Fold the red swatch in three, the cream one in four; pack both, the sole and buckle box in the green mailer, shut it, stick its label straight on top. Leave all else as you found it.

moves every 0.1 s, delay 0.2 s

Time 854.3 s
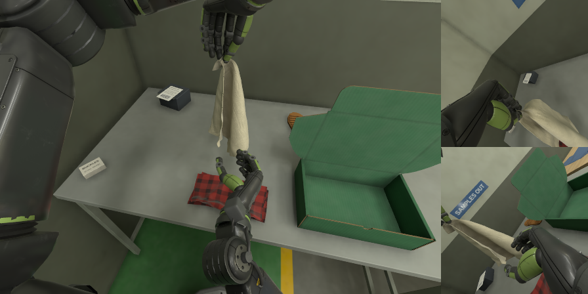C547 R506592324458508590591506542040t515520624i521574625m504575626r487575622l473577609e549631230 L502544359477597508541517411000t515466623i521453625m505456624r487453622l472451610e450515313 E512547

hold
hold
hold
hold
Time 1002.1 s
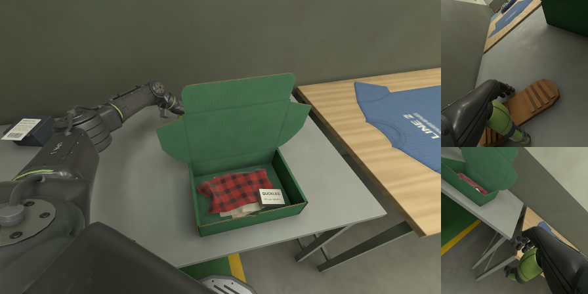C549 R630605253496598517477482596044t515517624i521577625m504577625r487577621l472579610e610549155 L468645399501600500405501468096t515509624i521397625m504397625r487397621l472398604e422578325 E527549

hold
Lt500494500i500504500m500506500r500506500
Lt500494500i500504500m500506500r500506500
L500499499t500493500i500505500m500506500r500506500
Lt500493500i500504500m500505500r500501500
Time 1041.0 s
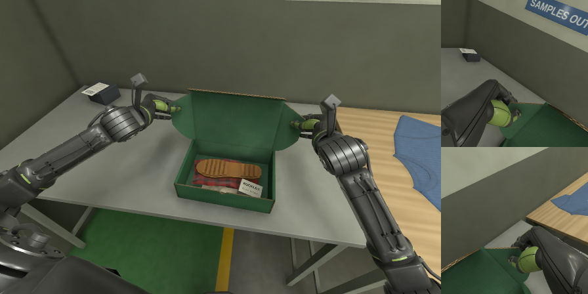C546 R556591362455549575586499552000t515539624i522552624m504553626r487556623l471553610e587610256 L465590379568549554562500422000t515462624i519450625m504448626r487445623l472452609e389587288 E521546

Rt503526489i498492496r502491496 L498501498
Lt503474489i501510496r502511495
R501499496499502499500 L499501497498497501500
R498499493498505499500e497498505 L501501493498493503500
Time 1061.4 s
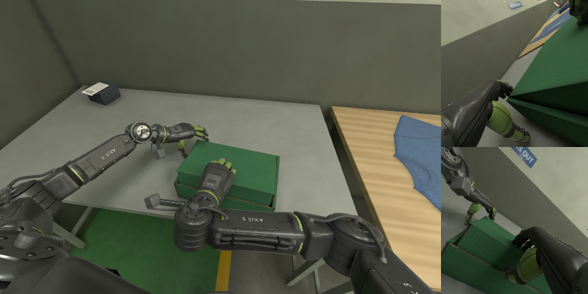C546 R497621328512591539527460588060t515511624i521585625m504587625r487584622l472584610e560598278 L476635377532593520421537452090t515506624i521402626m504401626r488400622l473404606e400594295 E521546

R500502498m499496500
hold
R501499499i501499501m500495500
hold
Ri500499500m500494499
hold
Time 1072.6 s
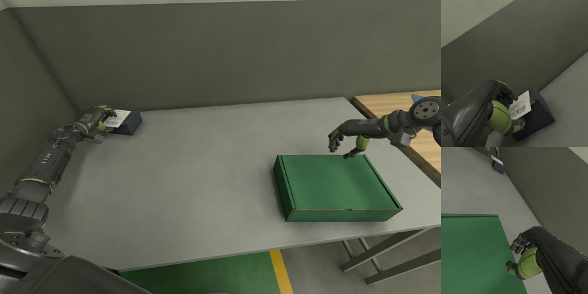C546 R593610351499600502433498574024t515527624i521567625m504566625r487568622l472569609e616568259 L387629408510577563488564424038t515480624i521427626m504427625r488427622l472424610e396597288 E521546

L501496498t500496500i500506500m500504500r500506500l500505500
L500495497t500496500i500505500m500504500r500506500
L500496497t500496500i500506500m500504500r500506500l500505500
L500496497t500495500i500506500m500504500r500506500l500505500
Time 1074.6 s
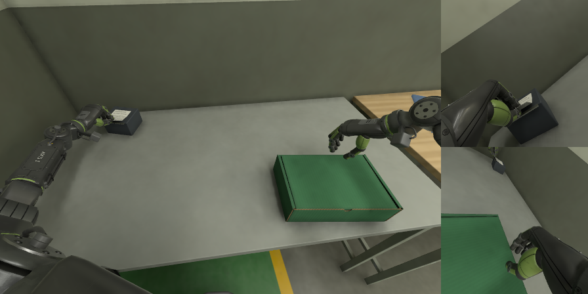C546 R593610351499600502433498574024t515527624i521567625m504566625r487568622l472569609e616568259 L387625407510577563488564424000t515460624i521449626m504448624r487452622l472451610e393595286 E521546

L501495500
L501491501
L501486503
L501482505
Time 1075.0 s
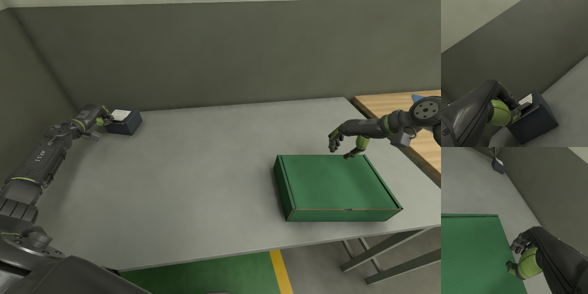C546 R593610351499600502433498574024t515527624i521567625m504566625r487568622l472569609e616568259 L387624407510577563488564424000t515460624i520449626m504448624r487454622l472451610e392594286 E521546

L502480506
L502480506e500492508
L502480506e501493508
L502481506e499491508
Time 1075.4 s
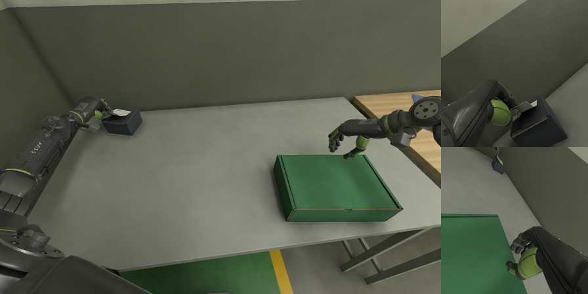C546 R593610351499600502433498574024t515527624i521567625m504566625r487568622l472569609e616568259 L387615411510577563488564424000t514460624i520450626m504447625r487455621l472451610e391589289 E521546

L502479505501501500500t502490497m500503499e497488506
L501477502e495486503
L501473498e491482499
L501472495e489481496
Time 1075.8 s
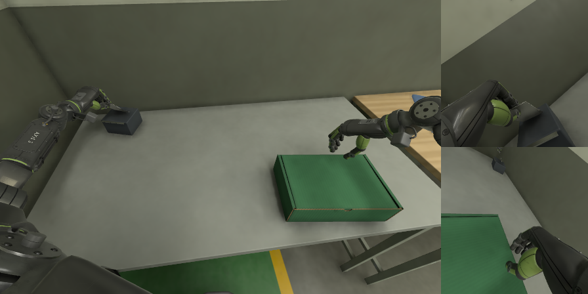C546 R593610351499600502433498574024t515527624i521567625m504566625r487568622l472569609e616568259 L388608413511576564487564425000t514460624i520450626m504447625r487455621l472451610e389584290 E521546

L500477494e491485496
L500484495e495490497
hold
hold
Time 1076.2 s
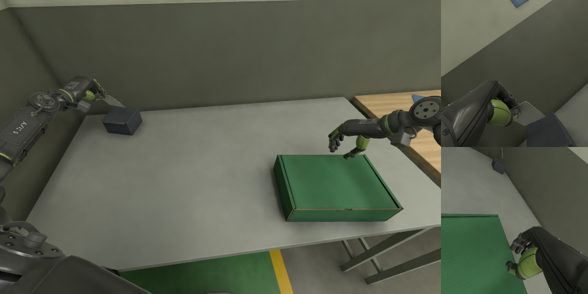C546 R593610351499600502433498574024t515527624i521567625m504566625r487568622l472569609e616568259 L388599412511577563487564425000t514460624i520450626m503447625r487455621l472451610e385577289 E521546

hold
L501497498
hold
hold
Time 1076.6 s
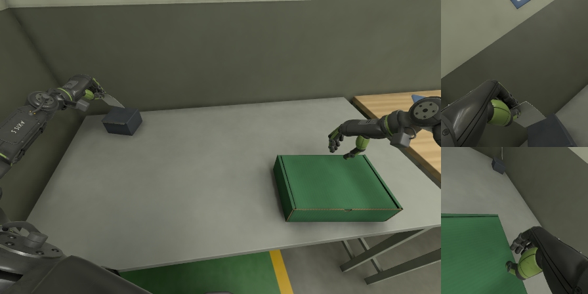C546 R593610351499600502433498574024t515527624i521567625m504566625r487568622l472569609e616568259 L388599412511577563487564425000t514460624i520450626m503447625r487455621l472451610e385577288 E521546

hold
hold
L500499498t501490497i500507497m501504498
hold
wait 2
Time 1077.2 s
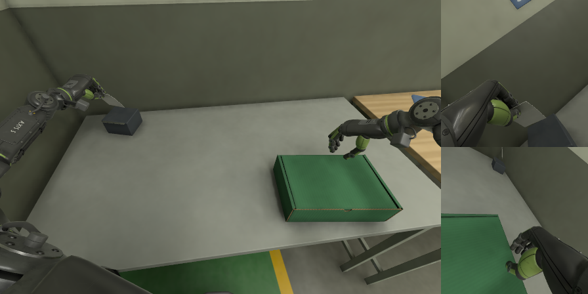C546 R593610351499600502433498574024t515527624i521567625m504566625r487568622l472569609e616568259 L387599412511577563487564425000t514460624i521449626m504447625r487455621l472451610e385577288 E521546

L511497495
L520497492
L518497493
L511497495500501500500
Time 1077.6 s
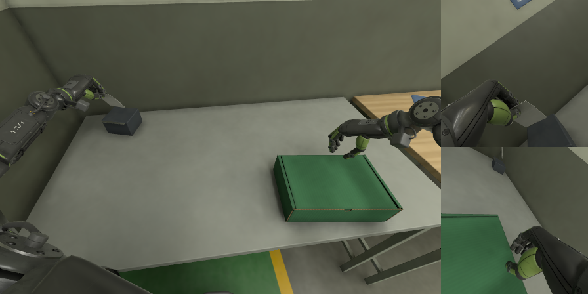C546 R593610351499600502433498574024t515527624i521567625m504566625r487568622l472569609e616568259 L391599411511577563487564424000t514460624i521449626m504447625r487455621l472451610e383573286 E521546

L508498496
L508498496
L509498496
L508497496
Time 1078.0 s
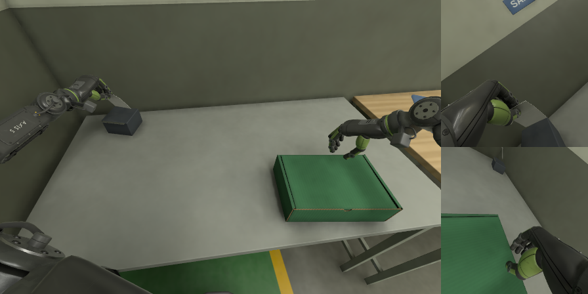C546 R593610351499600502433498574024t515527624i521567625m504566625r487568622l472569609e616568259 L396599409511577563487564424000t514460624i521449626m504447625r487455621l472451610e381568286 E521546

L509497496
L509497497501501500500
L509498496
L511499496500501500500e499490503
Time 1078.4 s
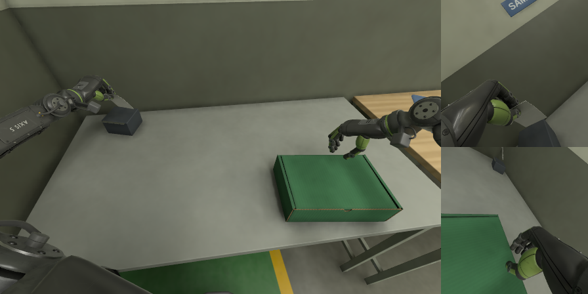C546 R593610351499600502433498574024t515527624i521567625m504566625r487568622l472569609e616568259 L399598408511577563487564425000t514460624i521449626m504447625r487455621l472451610e380564286 E521546

L512496497500501500500e499487503
L508496496e499490502
L504500495t502491497m500505497e499493501
L504499496e499495501
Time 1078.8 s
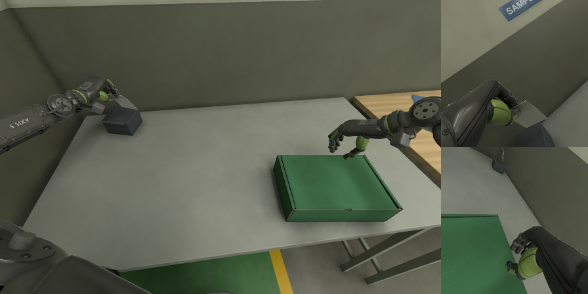C546 R593610351499600502433498574024t515527624i521567625m504566625r487568622l472569609e616568259 L403598407513576564486565425000t514460624i521449626m504447625r487455621l472451610e380558286 E521546

L507500496
L512499495
L522498492
L531497489
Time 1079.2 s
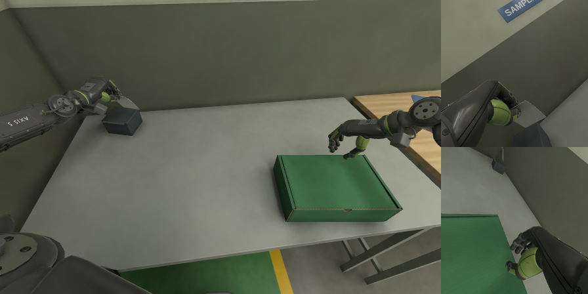C546 R593610351499600502433498574024t515527624i521567625m504566625r487568622l472569609e616568259 L406598406513576564486565425000t515460624i521449626m504448624r487455621l472451610e380557286 E521546

L534498488499501501500
L541499486499502500500
L553498483500502500500
L561499480500503500500
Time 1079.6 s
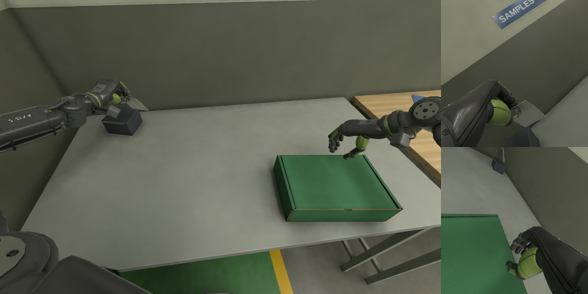C546 R593610351499600502433498574024t515527624i521567625m504566625r487568622l472569609e615568259 L419597402513576563485565425000t515460624i521449626m504448624r487455621l472451610e379556286 E521546

L561498480500503500500
L562498480500503500500e511508519
L562498480e515506524
L562498480500502500500e520511527
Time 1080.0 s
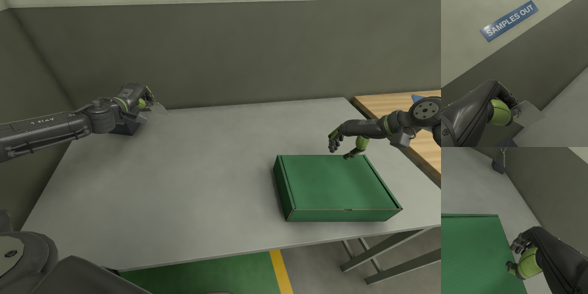C546 R593610351499600502433498574024t515527624i521567625m504566625r487568622l472569609e615568259 L445597394516576563482564426000t515460624i521449626m504448624r487455621l472451610e383559292 E521546

L562499480500503500500e523514528
L561500481499503499500e528514530
L561499481500503499500e533515531
L561500480500502500500e537516531
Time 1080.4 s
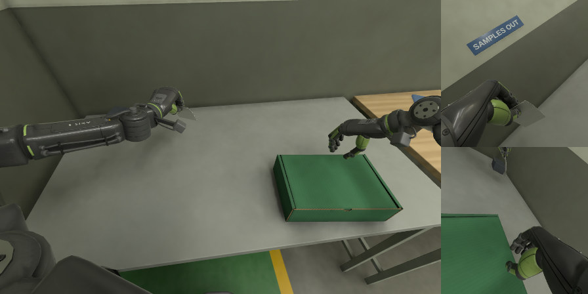C546 R593610351499600502433498574024t515527624i521567625m504566625r487568622l472569609e615568259 L476597384519577562479564426000t515460624i521449626m504448624r487455621l472451610e392564304 E521546

L562500479500502500500e543515531
L562499480500503500500e547513529
L561499480500503500500e551512526
L562499480500502500500e555513523
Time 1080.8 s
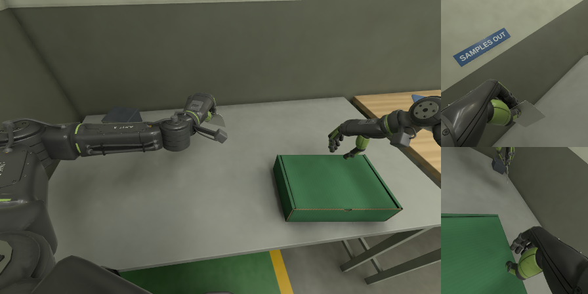C546 R593610351499600502433498574024t515527624i521567625m504566625r487568622l472569609e615568259 L503597376521577561477564427000t515460624i521449626m504448624r487455621l472451610e410570317 E521546

L561499480500502500500e557512518
L560499480500503500500e558509513
L560499480e560509508
L560499480500502499500e560507504
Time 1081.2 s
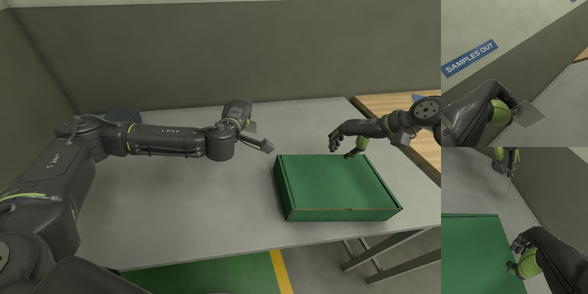C546 R593610351499600502433498574024t515527624i521567625m504566625r487568622l472569609e615568259 L530597368523577560474564428000t515460624i521449626m504448624r487455621l472451610e435575325 E521546

L559499480500503499500e558505499
L548499483e548503496
L533499488500502500500e533500496
L517498494
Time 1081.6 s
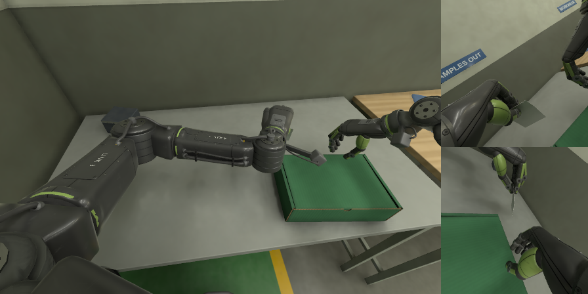C546 R593610351499600502433498574024t515527624i521567625m504566625r487568622l472569609e615568259 L553597360525577559472564429000t515460624i521449626m504448624r487455621l472451610e459577326 E521546

L505498498
hold
hold
hold
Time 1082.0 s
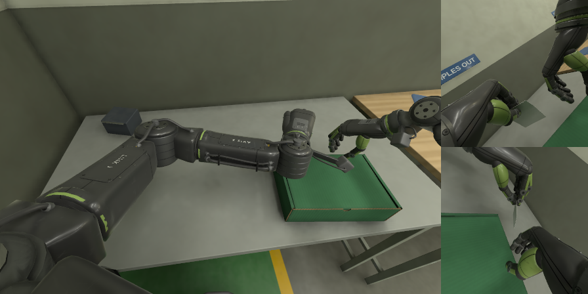C546 R593610351499600502433498574024t515527624i521567625m504566625r487568622l472569609e615568259 L560598358526577559471564429000t515460624i521449626m504448624r487455621l472451610e464577325 E521546

hold
hold
L497499500
hold
hold
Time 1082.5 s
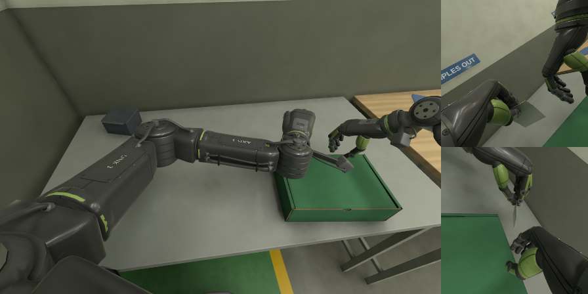C546 R593610351499600502433498574024t515527624i521567625m504566625r487568622l472569609e615568259 L560598358526577559471564429000t515460624i521449626m504448624r487455621l472451610e463577325 E521546

hold
B500498501
B499492505
B497485510
B495477516
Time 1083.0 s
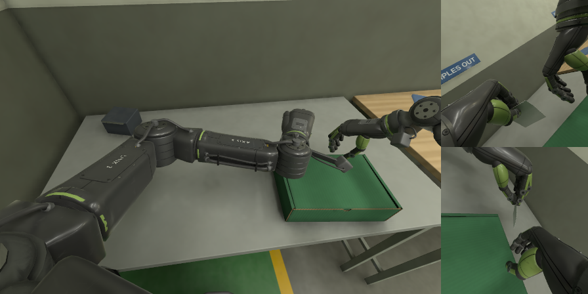C546 R593610350499600502433498574024t515527624i521567625m504566625r487568622l472569609e616568258 L560598358526577559471564429000t515460624i521449626m504448624r487455621l472451610e464577325 E521546

B494470520
B494463524
B493458528
B492453532
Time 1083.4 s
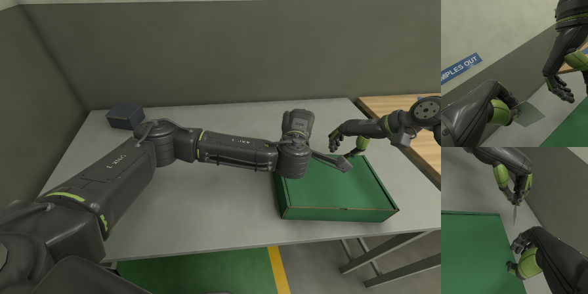C546 R593610350499600502433498574024t515527624i521567625m504566625r487568622l472569609e617568259 L560598358526577559471564429000t515460624i521449626m504448624r487455621l472451610e465577323 E521546

B492448534
B492445536
B491442539
B490441540
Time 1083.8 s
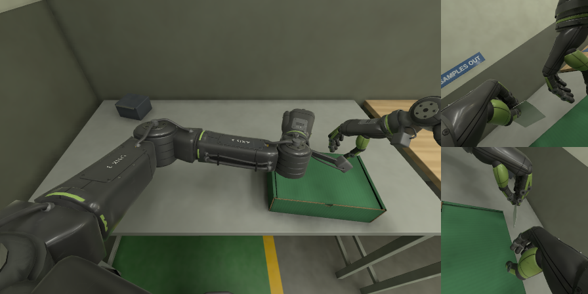C546 R593610351499600502433498574024t515527624i521567625m504566625r487568622l472569609e615568259 L560598358526577559471564429000t515460624i521449626m504448624r487455621l472451610e464577325 E521546

B490439541
B491440540
B491440540
B491443538
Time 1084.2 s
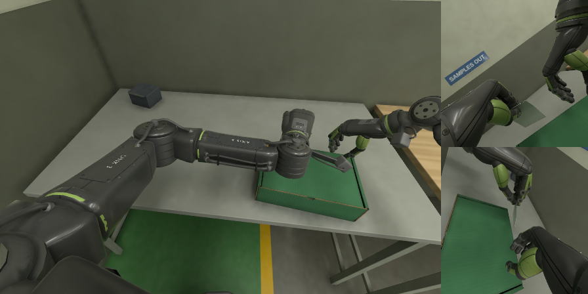C546 R593610351499600502433498574024t515527624i521567625m504566625r487568622l472569609e617568260 L560598359526577559471564429000t515460624i521449626m504448624r487455621l472451610e465577323 E521546

B491445537
B492449535
B492454531
B493459527
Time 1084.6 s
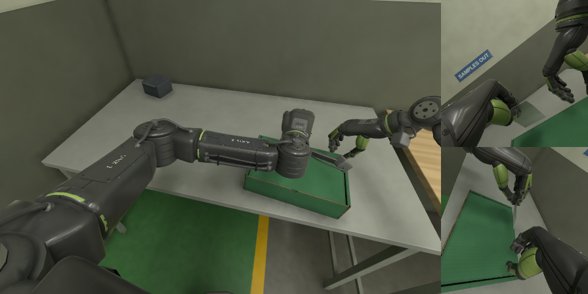C546 R592610351499600502433498574024t515527624i521567625m504566625r487568622l472569609e616568260 L559598359526577559471564429000t515460624i521449626m504448624r487455621l472451610e464577324 E521546

B494465523
B495471519
B496479514
B497486510
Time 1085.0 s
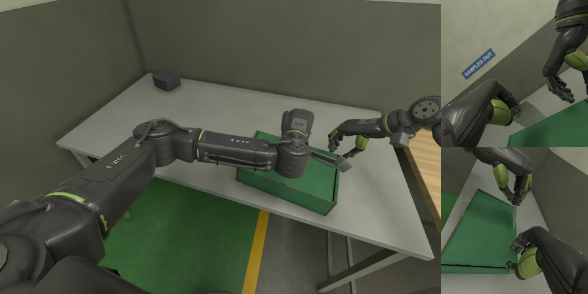C546 R592610351499600502433498574024t515527624i521567625m504566625r487568622l472569609e614568260 L559598359526577559471564429000t515460624i521449626m504448624r487455621l472451610e462577326 E521546

B499493505
hold
hold
hold
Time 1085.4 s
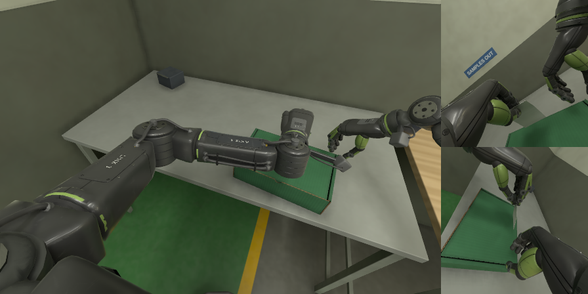C546 R592610351499600502433498574024t515527624i521567625m504566625r487568622l472569609e614568260 L559598359526577559471564429000t515460624i521449626m504448624r487455621l472451610e462577326 E521546

hold
hold
hold
hold
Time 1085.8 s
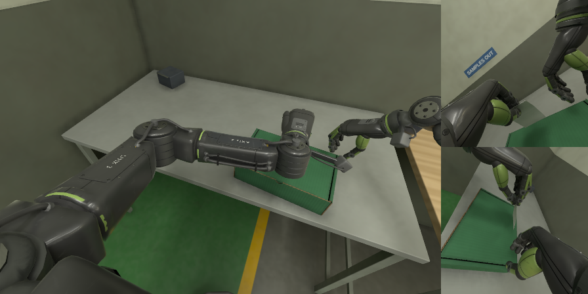C546 R593610351499600502433498574024t515527624i521567625m504566625r487568622l472569609e615568259 L560598358526577559471564429000t515460624i521449626m504448624r487455621l472451610e463577325 E521546

hold
R497498501 L498502500500501500500
R497498502 L498506500500503500500
R494500505500501500500 L497511500500504500500
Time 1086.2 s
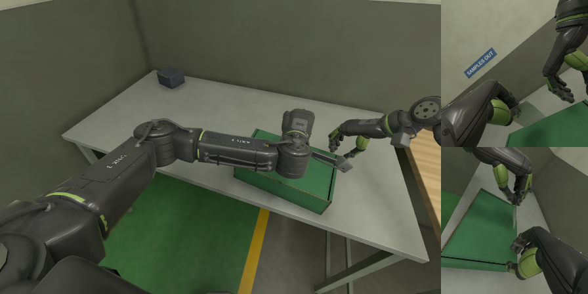C546 R593610351499600502433498574024t515527624i521567625m504566625r487568622l472569609e615568259 L560598358526577559471564429000t515460624i521449626m504448624r487455621l472451610e463578325 E521546

R490501507 L497516500500505500500
R486503507 L497518500
R484505508 L497518499501501499500
R481506509 L496516493502500499500e498508497
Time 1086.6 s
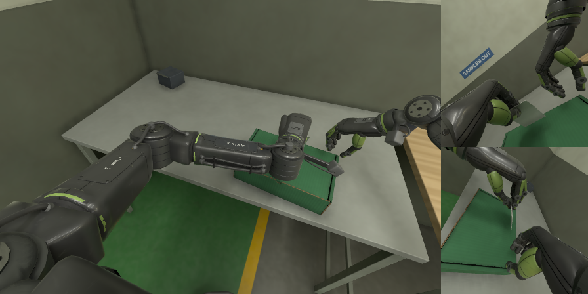C546 R589611354499600502434498575024t515527624i521567625m504566625r487568622l472569609e612568262 L559605359529577557466564431000t515460624i521449626m504448624r487455621l472451610e459581325 E521546

R479504510 L493514489502500499500t501487496i499509497m500501500
R478503510 L493512488502500499500t501488496
R478502510 L493512489502500499500
R477503510 L494512490502500499500i499507497m500502499
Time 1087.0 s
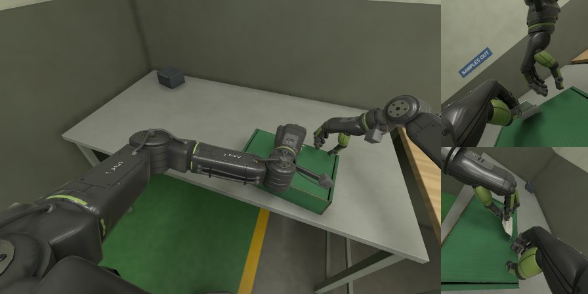C546 R581613358499600502434498575024t515527624i521567625m504566625r487568622l472569609e608569267 L557612355531575559467566433000t515460624i522450626m504448625r487455621l472451610e458585323 E521546

R477504511 L495512492502500499500
R477505511 L496511493502500498500
R478506510 L496511494502500499500
R481507509 L497509496i499504499m501503499
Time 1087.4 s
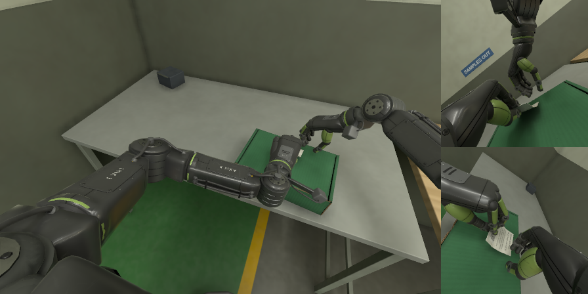C546 R572615363499600502434498575024t515527624i521567625m504566625r487568622l472569609e601570272 L555617352532573561468569435000t515461625i521452625m504447625r487455621l472451610e457590321 E521546

R483507508 L498507498501500499500
R487505505 L499504499
R492503503 L499503499501500500500e502499501
R496501501e496496504
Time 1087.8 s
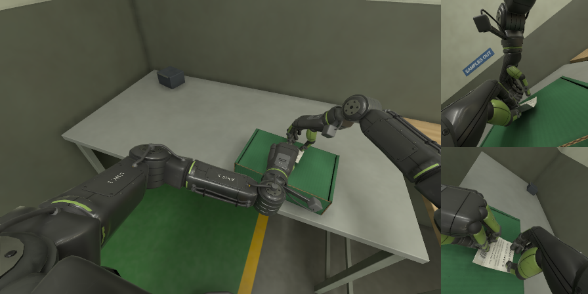C546 R564619367499600501434498575024t515527624i521567625m504566625r487568622l472569609e595572276 L555621351533571562469570436000t515461625i521452625m504448625r487455621l472451610e456592320 E521546

Re498496503
hold
hold
hold
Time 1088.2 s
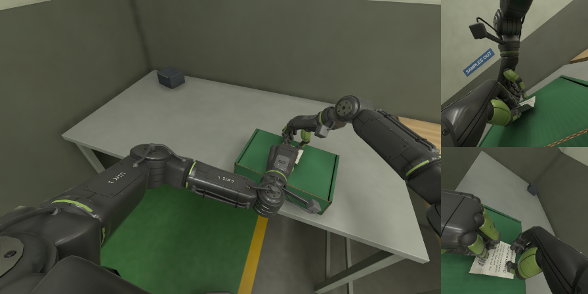C546 R563620368499600502434498575024t515527624i521567625m504566625r487568622l472569609e595571277 L555621351533571563469571436000t515461625i521451625m505448625r487454622l472451610e456591320 E521546

hold
R499499498
R498499498
Lt503488496m500504498
hold
